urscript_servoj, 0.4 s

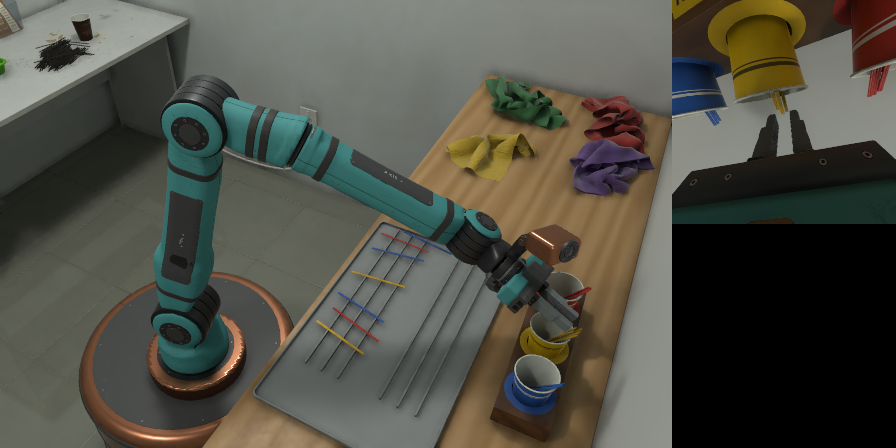R joints -41 9 108 -98 27 109, 756 467 139, 92 20 -34, -21 98 0, 18. Camera 1030 -277 977, -59 46 -67, 61 79 0
servoj([-0.7119, 0.1488, 1.8811, -1.7036, 0.4740, 1.9021])
rq_move(214)

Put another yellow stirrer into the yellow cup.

servoj([-0.7424, 0.0665, 1.9375, -1.5452, 0.4764, 1.7562])
rq_move(212)
